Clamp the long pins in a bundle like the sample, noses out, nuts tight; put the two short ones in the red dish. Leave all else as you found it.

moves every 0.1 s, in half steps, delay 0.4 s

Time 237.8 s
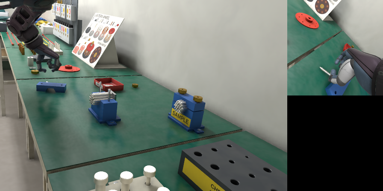C519 R417567482500600500582500557009t514524591i514555592m505537562r492534555l482533550e434492418

R495518503e495508509
hold
hold
Rt500505500i500496501
hold
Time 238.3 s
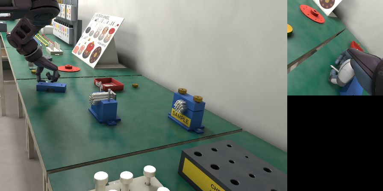C519 R415578485500600499582500557009t514524591i514555592m505537562r492534555l482533550e432501423

Ri500495500
Ri501495500
Ri501495500
Rt500501500i500495500
Rt500503500i500495500
Rt500504500i500497500
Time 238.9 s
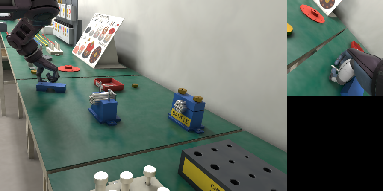C519 R415578485500600500582500557003t514528591i515552592m505537562r492534555l482533550e432501424

Rt501506496i501494496m500500499r500500499
Rt502513491i503487491m500500497r500500497l500500498
R498500499t503518487i504482486
R498486499m500500497
R498468499t503518489i504482487m500500497r500500498l501500498
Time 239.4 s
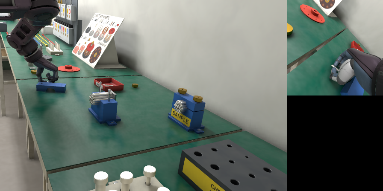C519 R415578485500600500582500557000t514530591i515547592m505537562r492534555l482533550e432501423

R501440496500496500500r500500498
R505416491500492500500i504482486m500500497r500500498l501500498e510440465
R516392478501480498500e516422440
R529382465500466500500m500500498r500500498l500500498e524420409
R551392450498454499500e535436377
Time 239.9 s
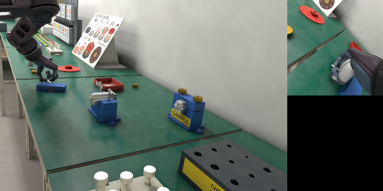C519 R415576485500600500582500557000t514532589i516546591m506537558r492534552l482533547e432500423

R573414440498446499500m500501498r500500498l500500498e537460358
R591446436498442499500
R602472435499438497500
R604490429499436497500
R598498423499436497500r500501499l500501500
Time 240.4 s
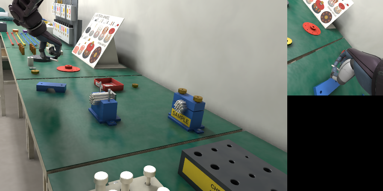C519 R422551478500600500568500574000t514532590i516546592m506537555r492534549l482533545e437483405

R583500410501436498500
R569500396501434498500
R555500386499436497500
R546500381499438497500e488540424
R543506384499444497500i504481485r499501499l500501499
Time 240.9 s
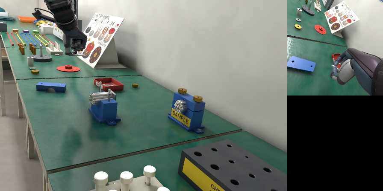C519 R446543461501600499522500598000t514532590i516546592m506538553r492534548l482533543e444488372

R541516391499450497500
R536534417499462497500
R529548451498472499500
R520544479498482499500
R511528497
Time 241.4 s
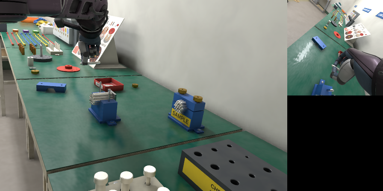C519 R462544433503600502471499596000t514532590i516546592m506538553r492535547l482534543e443500351

R506514502
R501506503
R499504502
hold
hold
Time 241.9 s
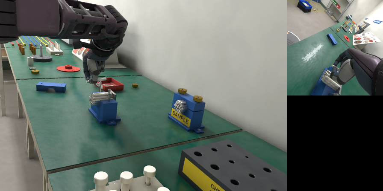C519 R469553421503600502451499587000t514532590i516546592m506538553r491535547l482535543e443506348

hold
R501508503t503516491i504483486m500500499r500501500
R505518504t503511494i503486490
R505522504t502507497i502490493
R505520504t502505498i502492494
R501512503t501503499i502494496
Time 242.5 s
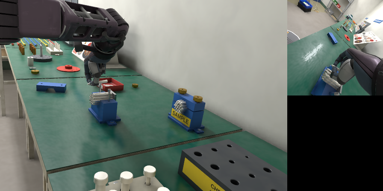C519 R469554421503600502451500587000t514532590i516546592m506538553r491535547l482535543e443507349

R501506503t500502500i501495497m500500501
R499502502t500502500i500496498r500500501l500500501
Rt500501499i499497498m500500503r500499502l500499502
Ri500498499m500499503r500499503
Rm500499504r500499503l501499502
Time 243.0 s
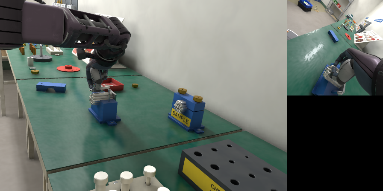C519 R471559422503600502451500587000t515531590i516545592m506538552r491536547l482535543e444509350

Ri500499499l501499502
Rm500500503r500499502l501499502
R497498501500498500500t500501500r500500502l500500502
Rm500500502r500500502l500500502
hold
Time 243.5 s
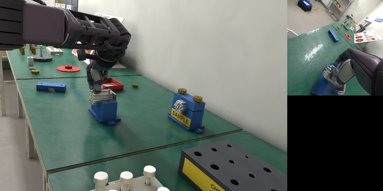C519 R471559422503600502451500587000t515529591i516545592m506537556r491535550l482534545e444509350

R497500501i500499500
R497502501t500500499i500500501m500500499r500500499l500500499
Rt500498500i500502500e501494503
Rt500495500i499505500
R496492501t500494500i499509499m500500501r500500501l500500501
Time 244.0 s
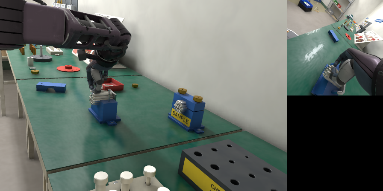C519 R471559422503600502450500587000t515529591i516546592m506536559r492534553l482533548e444509351

R490478499t500496500i499507500m500500502r500500502
R471468511498504499500r500499503
R446466535498508499500m500500503r500500502l501500501
R421474564500514500500r500500502l501500501
R406488591499520502500l500500501e506474525
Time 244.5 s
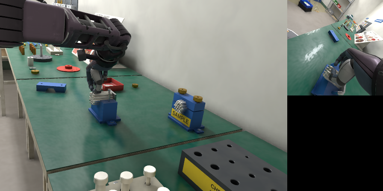C519 R471559422503600502450499587005t515525591i515550592m506536558r492534552l482533547e444508351

R398498603499526504500l500500501
R396502609499532504500
R398504609501532503500
R399504607501530503500l500500501e509454594
R409504594501526503500e501452597
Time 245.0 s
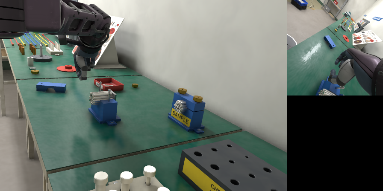C519 R457553433503600501458500591009t515524591i515554592m506536562r492534555l482533549e444504352

R423506580501520503500
R442510559501512503500
R464512537502508501500
R481512519
hold
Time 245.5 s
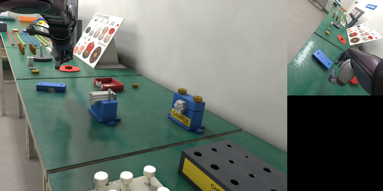C519 R433554459501600499482501598009t515524591i515554592m506536562r492534555l482533550e446494373

hold
hold
hold
Rt500498504i499504505m499500504r500500501
Rt500489511i499514512m499501518r500498510l501498504
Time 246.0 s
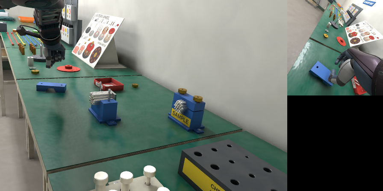C519 R424557467500600500488500599009t515524591i515554592m506536562r492534555l482533550e446492383

Rt499477513i500527512m498519535r499507532l501499520
Rt499472509i502526507m498547538r498533545l498520538
Rt499477503i505520501m499546525r498555535l493549533
Rt499488499i504509499m500535508r499544516l493554515
Rt499494498m500516499r500524501l496536498
Rm500507499r500511498l500514495
Rl501505497
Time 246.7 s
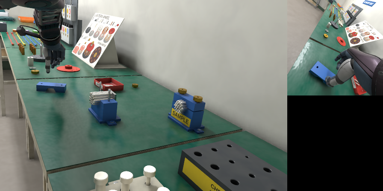C519 R424557467500600500488500599051t514503604i514580605m503553598r491540588l483533572e446492383

Rm500501500
hold
hold
hold
hold
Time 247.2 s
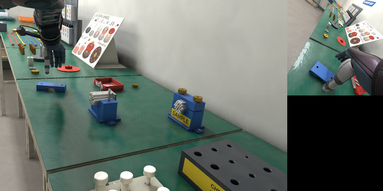C519 R424557467500600500488500599081t513489603i518589604m503589605r490588603l477587586e446492383

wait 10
R497520501t500504502i500498501m500498500r500498500l500498501
R497542501t500511502i500488501m500488500r500488500l500490505
R498558499t500514502l500490505
R500560500t500512501i500489500m500488500r500489500l500495502e504530512
R500550500t500501500i500502500m500501500r500496500l500499501e503524511
R497536501t500501500i500501500m500501500r500496500l500499501e504522508
R496518501t500499500i500499500m500499500e503518505
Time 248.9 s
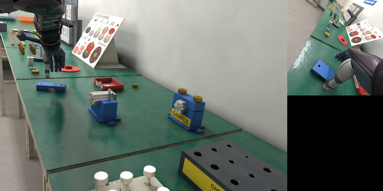C519 R424562467500600500488500599074t513496605i518581606m503583605r490582602l477581589e446494384

Rm500497500
R498500499
hold
hold
hold
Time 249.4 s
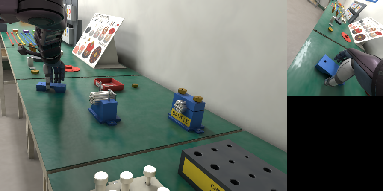C519 R424572467500600500488500599062t513502605i518577606m503577605r490574602l477575592e447501386

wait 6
Rt500507500i500491500m500491500r500491500l499492500
Rt500509500i500489500m500488500r500488500l499490500
Rt500509500i500489500m500488500r500488500l500491499
Rt500509500i500488500m500488500r500489500l500492499
Rt500509500i500494500m500494500r500501500l500496500
Rt500506500l500495500
Rt500509499i500496499m500499499r500498499
